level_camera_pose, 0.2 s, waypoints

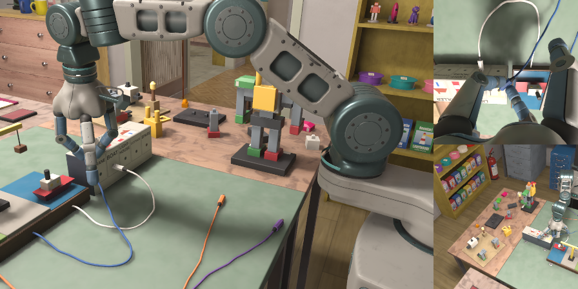R -253 352 719, -3 100 8, -94 0 -34, 7, tips 0 -13 157, 105 0 152, 0 13 157, -113 0 148. Base. Camera 460, 1 41 91, 100 -3 0
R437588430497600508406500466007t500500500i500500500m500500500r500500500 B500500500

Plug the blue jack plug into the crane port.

R437589430497600508406500466000t500501500i505500497m500498499r496500497
